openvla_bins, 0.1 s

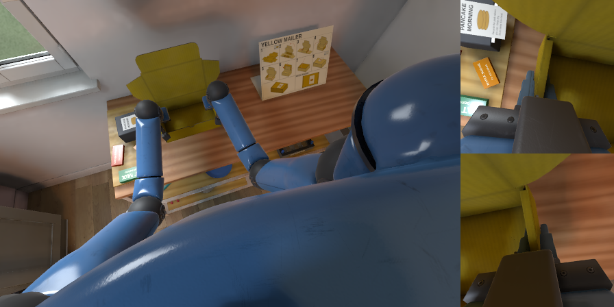R -77 -218 876, -15 -3 99, 94 -31 13, 13. L -304 -146 844, -16 -4 99, 94 -31 14, 13. Base. Camera 893, 0 -42 -91

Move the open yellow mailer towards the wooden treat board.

128 128 128 128 128 128 11 128 128 128 128 128 128 10 128 130 128
